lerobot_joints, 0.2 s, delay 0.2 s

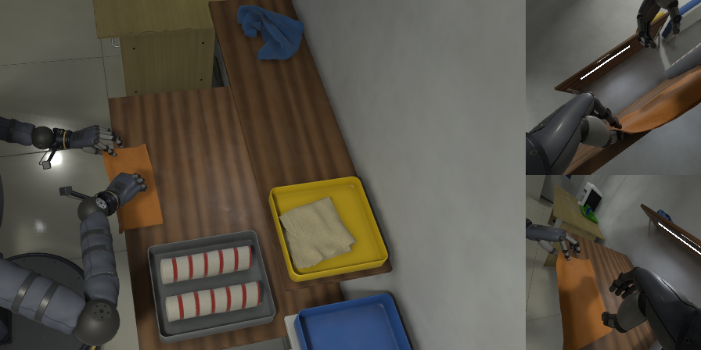R joints 77 36 -103 124 23 -45 64, 431 32 992, 18 22 -96, 60 75 28, 40, tips 15 19 124, 21 74 125, 4 75 125, -13 75 121, -27 77 109. L joints -35 28 -3 109 16 19 6, 409 257 882, 79 -20 -58, -57 14 -81, 15, tips 15 -30 127, 21 -44 123, 4 -76 125, -12 -68 121, -28 -58 109. Torso joints 777. Base. Camera 442 -819 2424, 23 50 -84, 96 -24 12
{"right_j1.pos": 77.1, "right_j2.pos": 35.9, "right_j3.pos": -102.6, "right_j4.pos": 124.4, "right_j5.pos": 22.8, "right_j6.pos": -44.9, "right_j7.pos": 63.9, "right_grip.pos": 42, "right_thumb_x.pos": 14.6, "right_thumb_y.pos": 19.2, "right_thumb_z.pos": 124.2, "right_index_x.pos": 21.1, "right_index_y.pos": 73.9, "right_index_z.pos": 125.2, "right_middle_x.pos": 4.0, "right_middle_y.pos": 74.6, "right_middle_z.pos": 125.1, "right_ring_x.pos": -12.7, "right_ring_y.pos": 74.7, "right_ring_z.pos": 121.4, "right_little_x.pos": -27.2, "right_little_y.pos": 76.5, "right_little_z.pos": 109.4, "left_j1.pos": -34.6, "left_j2.pos": 28.3, "left_j3.pos": -3.3, "left_j4.pos": 109.4, "left_j5.pos": 16.3, "left_j6.pos": 19.3, "left_j7.pos": 5.8, "left_grip.pos": 16, "left_thumb_x.pos": 15.0, "left_thumb_y.pos": -29.8, "left_thumb_z.pos": 126.7, "left_index_x.pos": 20.5, "left_index_y.pos": -44.1, "left_index_z.pos": 123.5, "left_middle_x.pos": 3.7, "left_middle_y.pos": -75.7, "left_middle_z.pos": 124.6, "left_ring_x.pos": -12.4, "left_ring_y.pos": -67.5, "left_ring_z.pos": 121.4, "left_little_x.pos": -27.7, "left_little_y.pos": -58.3, "left_little_z.pos": 109.3, "t1.pos": 776.6, "forward.pos": 0.0, "left.pos": 0.0, "turn_left.pos": 0.0}

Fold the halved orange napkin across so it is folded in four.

{"right_j1.pos": 77.0, "right_j2.pos": 36.1, "right_j3.pos": -102.6, "right_j4.pos": 124.6, "right_j5.pos": 22.7, "right_j6.pos": -44.9, "right_j7.pos": 63.9, "right_grip.pos": 42, "right_thumb_x.pos": 14.8, "right_thumb_y.pos": 19.7, "right_thumb_z.pos": 124.3, "right_index_x.pos": 21.1, "right_index_y.pos": 73.5, "right_index_z.pos": 125.2, "right_middle_x.pos": 4.0, "right_middle_y.pos": 74.2, "right_middle_z.pos": 125.0, "right_ring_x.pos": -12.7, "right_ring_y.pos": 74.3, "right_ring_z.pos": 121.4, "right_little_x.pos": -27.2, "right_little_y.pos": 76.7, "right_little_z.pos": 109.4, "left_j1.pos": -35.3, "left_j2.pos": 27.9, "left_j3.pos": -3.2, "left_j4.pos": 109.7, "left_j5.pos": 15.9, "left_j6.pos": 20.4, "left_j7.pos": 5.3, "left_grip.pos": 0, "left_thumb_x.pos": 15.6, "left_thumb_y.pos": -49.2, "left_thumb_z.pos": 121.6, "left_index_x.pos": 21.0, "left_index_y.pos": -42.5, "left_index_z.pos": 122.7, "left_middle_x.pos": 3.7, "left_middle_y.pos": -75.5, "left_middle_z.pos": 124.5, "left_ring_x.pos": -12.5, "left_ring_y.pos": -67.9, "left_ring_z.pos": 121.5, "left_little_x.pos": -27.8, "left_little_y.pos": -58.7, "left_little_z.pos": 109.3, "t1.pos": 776.5, "forward.pos": 0.2, "left.pos": 0.0, "turn_left.pos": -0.1}
